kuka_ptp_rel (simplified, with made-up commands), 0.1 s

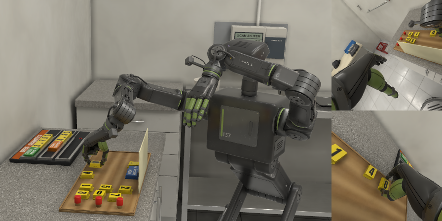R joints 113 39 -113 83 73 -101 95, 549 -338 44, -17 -10 -98, 48 -88 0, 17, tips 15 25 124, 16 71 125, 6 44 71, -10 40 64, -21 39 57. L joints 128 16 -83 95 92 -97 79, 427 -8 238, 0 0 -100, -100 0 0, 96, tips 15 12 123, 21 -106 124, 4 -106 125, -13 -107 122, -28 -104 102. Torso joints 278. Base. Camera 1713 714 671, -81 -53 -27, -55 83 3

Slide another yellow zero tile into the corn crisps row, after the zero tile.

R: PTP_REL {A1 0.91, A2 2.36, A3 0.10, A4 1.53, A5 -0.29, A6 -0.35, A7 -1.07}
R: GRIP(2.3)
R: SET_thumb({thumb_x 0.2, thumb_y 1.5, thumb_z -0.1})
R: SET_index({index_x -0.4, index_y -1.4, index_z -0.4})
R: SET_middle({middle_x 0.0, middle_y 0.0, middle_z -1.1})
R: SET_ring({ring_x 0.0, ring_y 0.0, ring_z -0.9})
